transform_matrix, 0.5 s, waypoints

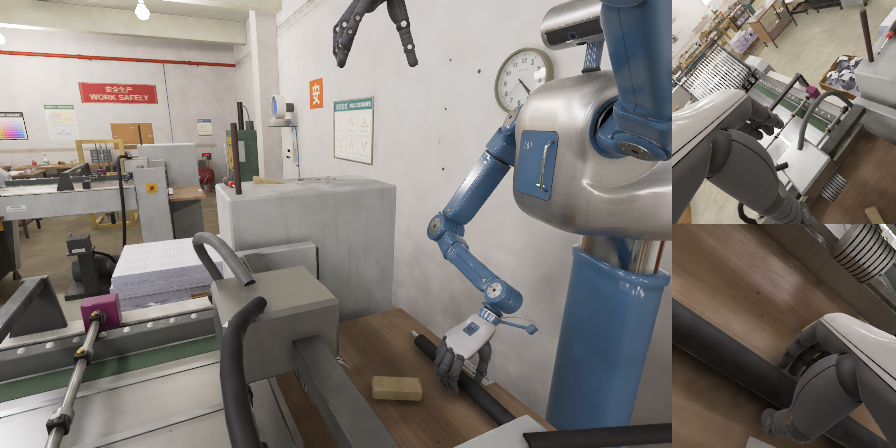R 368 126 988, 0 -2 -100, 95 33 0, 67, tips 21 23 176, 30 111 178, 5 111 178, -18 112 173, -39 114 155. L 652 124 1867, 0 0 -100, -100 0 0, 136, tips 21 16 175, 30 -148 177, 6 -149 178, -18 -150 173, -40 -147 146. Camera 785 1017 1725, -4 -96 -27, -100 4 -1
right matrix: -0.326 0.945 0.001 0.368 0.945 0.326 -0.017 0.126 -0.016 -0.005 -1.000 0.988; gripper: 0.067; thumb: 0.021 0.023 0.176; index: 0.030 0.111 0.178; middle: 0.005 0.111 0.178; ring: -0.018 0.112 0.173; little: -0.039 0.114 0.155
left matrix: 0.001 -1.000 -0.002 0.652 -1.000 -0.001 0.000 0.124 0.000 0.002 -1.000 1.867; gripper: 0.136; thumb: 0.021 0.016 0.175; index: 0.030 -0.148 0.177; middle: 0.006 -0.149 0.178; ring: -0.018 -0.150 0.173; little: -0.040 -0.147 0.146

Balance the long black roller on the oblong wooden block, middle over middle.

right matrix: -0.324 0.946 0.003 0.368 0.946 0.324 -0.013 0.125 -0.013 -0.001 -1.000 0.980; gripper: 0.056; thumb: 0.021 0.031 0.176; index: 0.030 0.105 0.178; middle: 0.005 0.106 0.178; ring: -0.018 0.107 0.173; little: -0.039 0.110 0.155
left matrix: 0.001 -1.000 -0.001 0.652 -1.000 -0.001 0.001 0.123 -0.001 0.001 -1.000 1.867
